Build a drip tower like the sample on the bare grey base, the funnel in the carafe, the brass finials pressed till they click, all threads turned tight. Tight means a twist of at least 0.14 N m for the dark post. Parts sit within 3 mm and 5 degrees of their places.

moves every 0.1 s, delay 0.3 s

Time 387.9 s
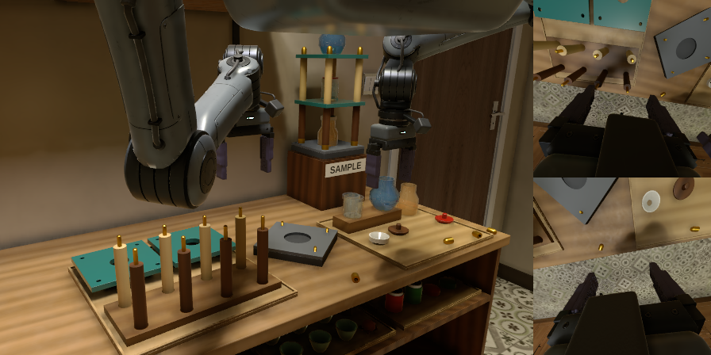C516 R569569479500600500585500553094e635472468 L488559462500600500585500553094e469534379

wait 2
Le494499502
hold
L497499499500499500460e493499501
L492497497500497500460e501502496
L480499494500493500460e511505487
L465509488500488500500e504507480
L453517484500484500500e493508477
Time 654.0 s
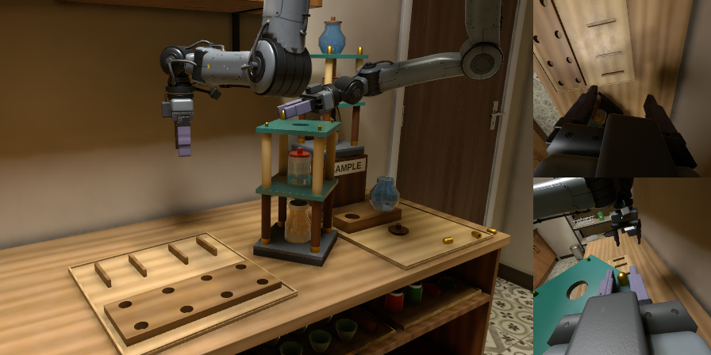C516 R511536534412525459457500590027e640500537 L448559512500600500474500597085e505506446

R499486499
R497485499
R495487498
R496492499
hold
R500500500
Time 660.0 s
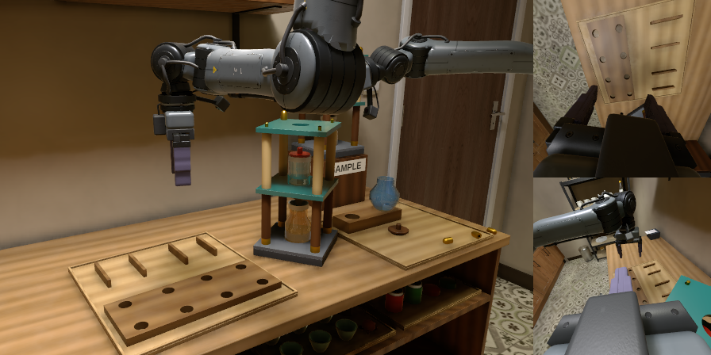C516 R520519469412526459458500591000e651499474 L459559449500600499474500597085e515506383

hold
hold
hold
hold
R507500503499501497524
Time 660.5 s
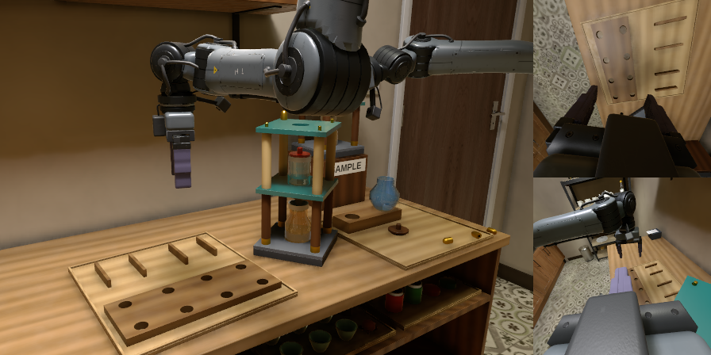C516 R520519469412526459458500591000e651499473 L458559448500600500474500597085e515506382

R516503508497502494500
R529516514495503490500
R540529519493504486500
R546535521492505483500
R548536523492507481500
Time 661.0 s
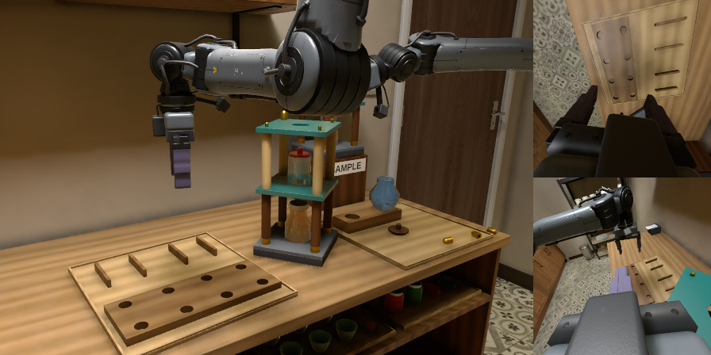C516 R527522472414532460461508592002e657497474 L458558448500600500474500597085e515506382

R548537523491509480500
R549538523491510479500
R549537524492511479500
R549536524492512478500
R550537524493513478500
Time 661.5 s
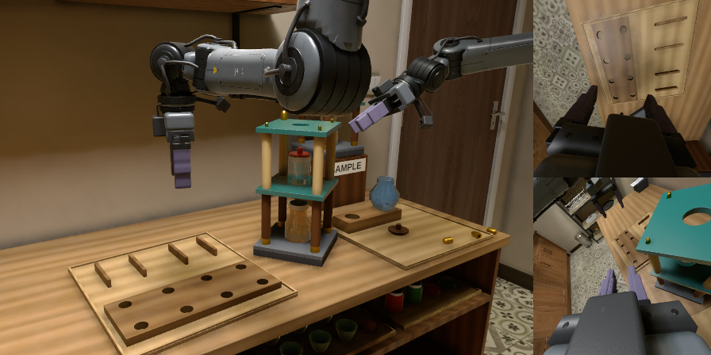C516 R554542484424555465483535592024e672488477 L458559448500600500474500597085e515506382

R549537524494515479500
R550537523494516479500
R550536524495517479500
R550536524497518479500
R551536524498518479500
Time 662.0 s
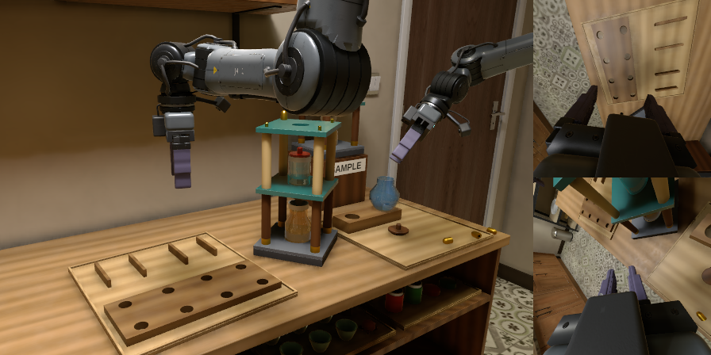C516 R582562497443578473524547585024e679481478 L458559448500600500474500597085e515506382

R550535524499519481500
R550535525500519482500
R551535524501519483500
R549534524502519484500
R550534523502518485500
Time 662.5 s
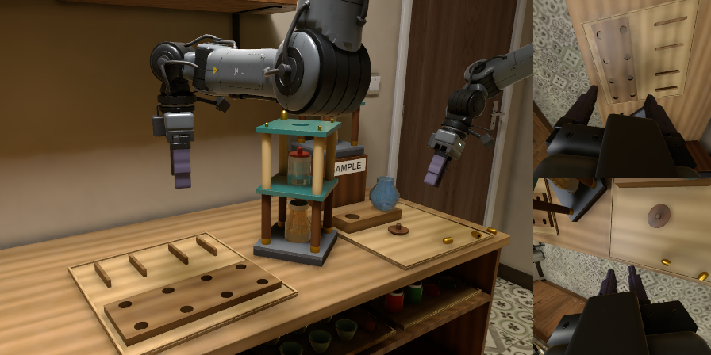C516 R611582510469594485567533566024e681480479 L458559448500600500474500597085e515506382

R550534524503517486500
R549533524504516487500
R544530522504514489500
R532525515504510493500
R518519509503505496500
